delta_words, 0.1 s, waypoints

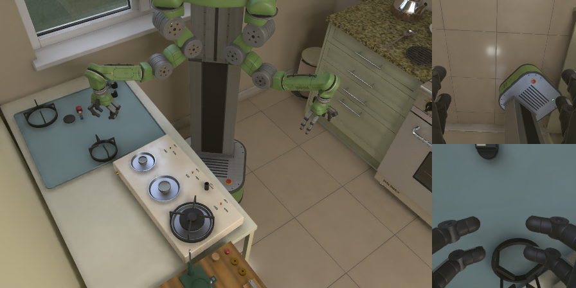R -483 1329 1333, 0 100 0, 97 0 -23, 46, tips 18 -32 133, 18 30 131, -18 29 131, -18 -29 131. L 518 1324 1308, 0 100 0, -81 0 -59, 126, tips 18 74 147, 18 -74 147, -18 -74 147, -18 74 147. Base. Camera 2235, 2 75 66, 100 -3 0

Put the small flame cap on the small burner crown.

R left 12 down 4 away 30 tipaway 1 ccw 5 close 1t500498504i500499499m500499500r500502499 L right 0 cw 1 B500500500
